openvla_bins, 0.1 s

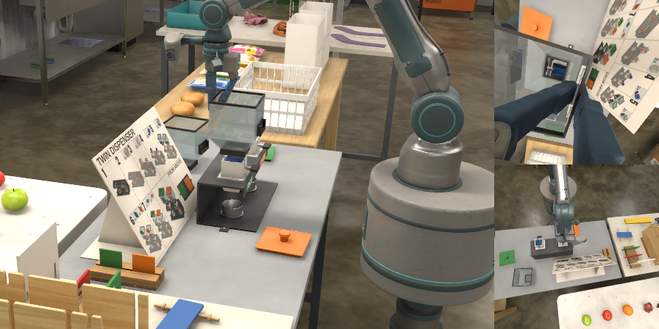R -84 -148 1846, -4 93 38, -98 -11 18, 3. Base. Camera 888, 4 -92 -38

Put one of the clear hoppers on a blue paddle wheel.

127 132 134 128 128 128 1 128 128 128
